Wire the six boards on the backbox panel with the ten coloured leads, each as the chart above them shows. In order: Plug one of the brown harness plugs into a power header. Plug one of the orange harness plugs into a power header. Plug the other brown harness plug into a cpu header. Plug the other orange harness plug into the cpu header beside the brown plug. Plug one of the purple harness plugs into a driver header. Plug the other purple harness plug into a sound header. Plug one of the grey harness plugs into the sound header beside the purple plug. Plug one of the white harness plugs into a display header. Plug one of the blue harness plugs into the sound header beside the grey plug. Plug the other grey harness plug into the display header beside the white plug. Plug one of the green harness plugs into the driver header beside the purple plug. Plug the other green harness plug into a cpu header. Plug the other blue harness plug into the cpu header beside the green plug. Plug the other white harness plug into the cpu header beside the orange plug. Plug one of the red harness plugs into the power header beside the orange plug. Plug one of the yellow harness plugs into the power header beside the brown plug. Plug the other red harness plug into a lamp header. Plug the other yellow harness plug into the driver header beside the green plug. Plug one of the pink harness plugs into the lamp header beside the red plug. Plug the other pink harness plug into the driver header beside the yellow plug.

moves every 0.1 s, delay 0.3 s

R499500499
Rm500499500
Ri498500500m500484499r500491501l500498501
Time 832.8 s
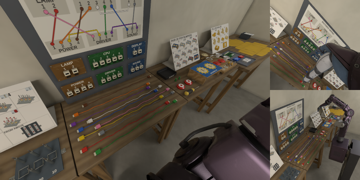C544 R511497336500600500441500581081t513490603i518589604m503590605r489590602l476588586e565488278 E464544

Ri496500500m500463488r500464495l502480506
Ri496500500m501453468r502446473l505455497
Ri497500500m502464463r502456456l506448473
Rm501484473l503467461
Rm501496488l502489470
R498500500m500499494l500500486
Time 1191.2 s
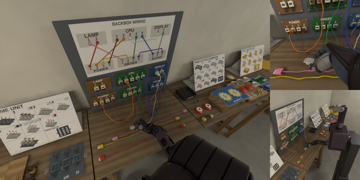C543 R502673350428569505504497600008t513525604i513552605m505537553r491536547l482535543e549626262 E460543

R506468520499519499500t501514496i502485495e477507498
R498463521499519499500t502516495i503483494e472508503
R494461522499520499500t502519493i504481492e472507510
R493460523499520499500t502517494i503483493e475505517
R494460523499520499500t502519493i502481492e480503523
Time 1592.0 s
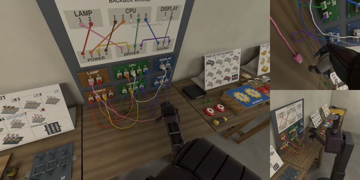C543 R549648360545588512477498597017t513518604i512561605m506536562r492534556l482533550e546627270 E463543

R487517497504499486500e499501492
R488518497505499486500e502500494
R489518497504499488500e502500496
R493516498502499493500e501500498
R496514499501499497500e503499500
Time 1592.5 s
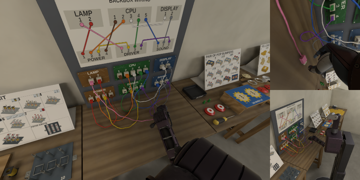C543 R545655360562577518476497597017t513518604i512561605m506536562r492534556l482533550e544628266 E463543

R498511499e504499501
R499508499
hold
R499501500
R499500500t500504500i500496500
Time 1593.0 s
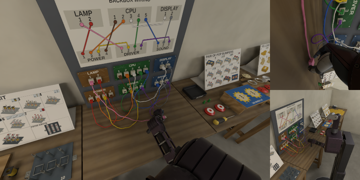C543 R543662359567572520474497597017t513518604i512561605m506536562r492534556l482533550e545628266 E463543

hold
Ri500496500
Rt500503500i500496500
Rt500503500i500496500
Rt500503500i500496500
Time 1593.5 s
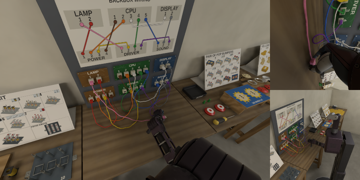C543 R543663359566572520474497597012t512522604i513557605m506536562r492534556l482533550e545628266 E463543

Rt500503500i500495500
Ri501497499
Rt501509498i501491497m500500499r500500498l501500498
Rt502515495i503485494m500500497
Rt502517494i502484494r500500497
Rt502518494i503484494m500500497l500500498
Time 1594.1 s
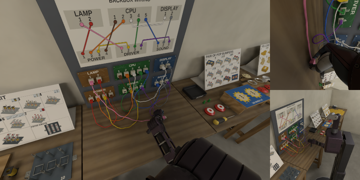C543 R543663359566572520474497597008t512524604i513553605m506536562r492534555l482533550e545628266 E463543

Rm500500497r500500498
Rr500500498l500500498
Rm500500497r500500498l501500498
R499499499t503520493i503481493r500500498
R499494499500498500500t503523491i503478491m500500497r500500498l500500498
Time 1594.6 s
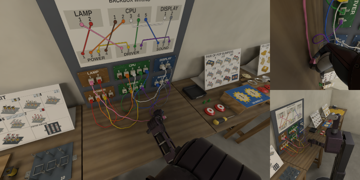C543 R543663359566572520474497597007t512525604i514552605m506536558r492533552l482533547e545628266 E463543

R500488499500495500500t503523491i502477490r500500498
R500478500500490499500t504523491m500501498r500501498l500500498
R500468500500486499500l500501499
R500461502501483500500
R499458504501482500500
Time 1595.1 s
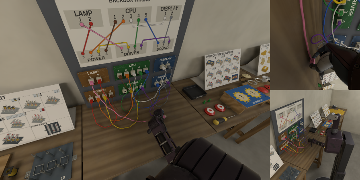C543 R544659359565572523469497595006t511526604i515552605m506536554r492533549l482533544e550626265 E463543

R497456509500482499500t506523491r500501499l500501499
R496455513500483499500
R494457516500484500500
R490463517500484500500
R483476514500483500500r499501500
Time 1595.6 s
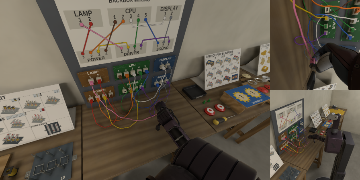C543 R543637363556571543441497581007t512526604i515552605m506537553r492535548l482535543e569616272 E463543

R477490510499482500500
R473500507499482500500
R470505506500481500500
R468507506500481500500
R468507505499481500500
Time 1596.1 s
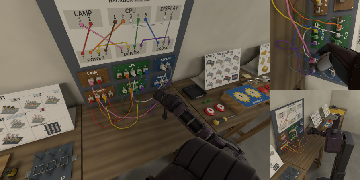C543 R534624370540571558419498558007t514525604i515552605m506537553r491536547l482535543e578605283 E463543

R468507505499481500500
R468508506499481501500
R468508506499481501500
R468508506499481500500
R468507505499480500500t505524490
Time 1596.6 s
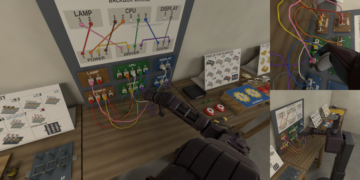C543 R517628374518572567404499527007t514525604i515552605m506537553r491536547l482535543e579597295 E463543

R469507506499481500500
R469507506499481500500
R469507506499481500500e479499521
R470507507499482500500t500524490i502476489
R471507508499483501500
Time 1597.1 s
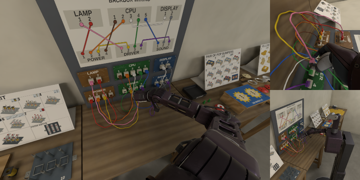C543 R500632377494573568400499492007t515526604i515552605m506537553r491536547l482535543e573589309 E463543

R475506511499487501500
R480506513500491500500
R486505516
R490504516
R494503512500500500500
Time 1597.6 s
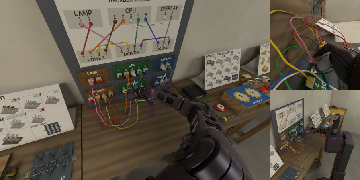C543 R485636383475574562407498464006t514526604i515552605m506537553r491536547l482535543e558595317 E463543

R496502507
R498501504
hold
hold
hold
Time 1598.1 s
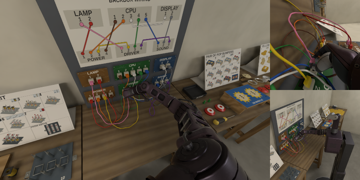C543 R481638390473574562408498462006t513526604i515552605m506537553r491536547l482535543e551596319 E463543

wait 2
R501499495
R503499490
R505500486
R505501484
R504503485
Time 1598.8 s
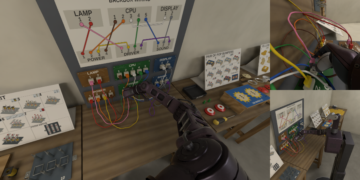C543 R482639388473574562407498462006t513526604i515552605m506537553r491536547l482535543e553596318 E463543

R504505487
R503506491
R501506494
R500504497
hold
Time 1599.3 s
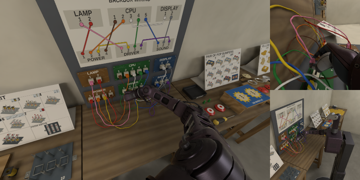C543 R484640382473574562407498462006t513526604i515552605m506537553r491536547l482535543e559597315 E463543

hold
hold
hold
R498500503
R496500508
R494499512
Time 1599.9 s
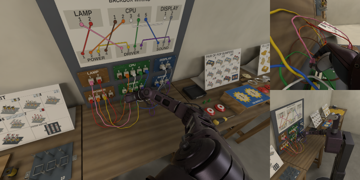C543 R484642381473574562407498462006t513526604i515552605m506537553r491536547l482535543e559597315 E463543

R494499514
R494499513
R495498512
R496494508
R498491504
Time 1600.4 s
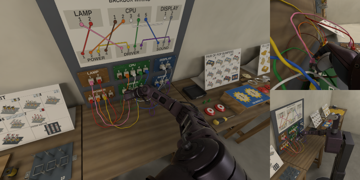C543 R482642387473574562407498462006t513526604i515552605m506537553r491536547l482535543e552598318 E463543

R499491500
R500492499
R500495499
hold
hold
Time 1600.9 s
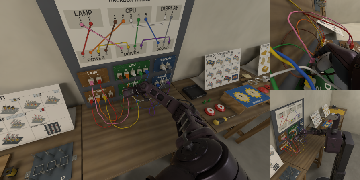C543 R481639390473574562407498462006t513526604i515552605m506537553r491536547l482535543e550597319 E463543

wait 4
R500499498
hold
hold
hold
R499499501499501503500
R499499503499502506500
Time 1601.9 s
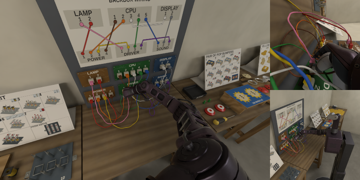C543 R481638390473574562407498462006t513526604i515552605m506537553r491536547l482535543e551596319 E463543

R499500504500502505500
R498500503
R498499502
R498499501
R499499501501500500500
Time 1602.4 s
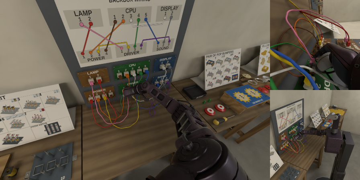C543 R481638392470572562407492464006t513526604i515552605m506537553r491536547l482535543e549598319 E463543

R499500502502500500500
R498499502500500499500
R498498502497500498500
hold
R499500502501500499500
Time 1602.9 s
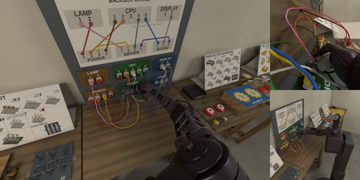C543 R480638393470572563407493464006t513526604i515552605m506537553r491536547l482535543e547598320 E463543

R499500502
R499500502502500500500
hold
hold
R498499501500500500500
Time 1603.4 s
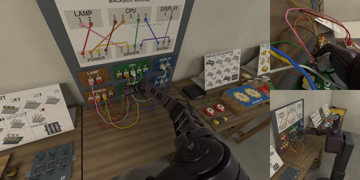C543 R480638393471573562407494464006t514526604i515552605m506537553r491536547l482535543e547597321 E463543

R498500501t503528488i504471486
R499501502503500502500t504536481i506465479
R499502503506499503500t504537480i506464478
R499500504502499500500t504537479i507464477
R498498506496500497500i508463477
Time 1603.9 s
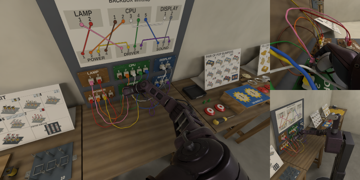C543 R480638393469570564407493463006t514526604i513552605m506537553r491536547l482535543e547598320 E463543

R497497506495499497500
R497498506497499498500
R498501505502499500500
R498503505507500501500
R497504505510500502500
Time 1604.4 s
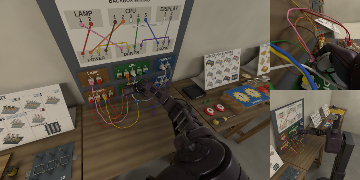C543 R480638394470574560408495461005t514527604i513553605m506537553r491536547l482535543e545597322 E463543

R498504505509500503500
R497500506500500500500
R497496507491500496500
R497494508486500495500
R497495508487500495500
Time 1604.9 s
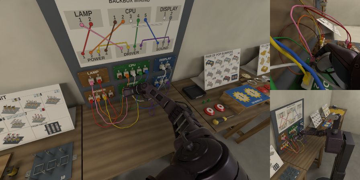C543 R480639395468568566408496460004t515529603i513554605m506537553r491536547l482535543e545599321 E463543

R497498505498501499500
R498503503509501503500
R499506503515500505500e510511490
R498506503514500505500
R498502504504500501500
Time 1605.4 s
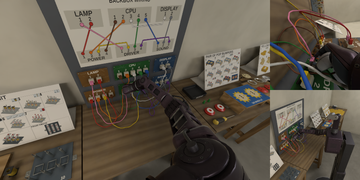C543 R480638395471575560408496460004t516529603i513554605m506537553r491536547l482535543e543596323 E463543

R497497506492500497500
R496494507486501495500
R496494507487501495500
R497498505497500499500
R498502504508500503500
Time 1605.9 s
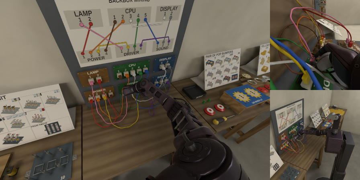C543 R479638395471575559409496459004t515529603i513554605m506537553r491536547l482535543e543595324 E463543

R498502503509501503500
R498501504504501501500
hold
hold
R499502504505500503500
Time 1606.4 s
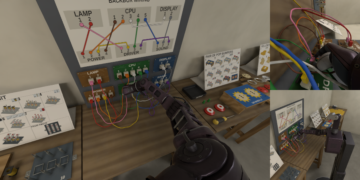C543 R479638396470573562409497459004t516529603i513554605m506537553r491536547l482535543e543596323 E463543

R500504504508499504500
R499502504502499501500
R498498505494500498500
R497496506489500496500
R498495506490500496500
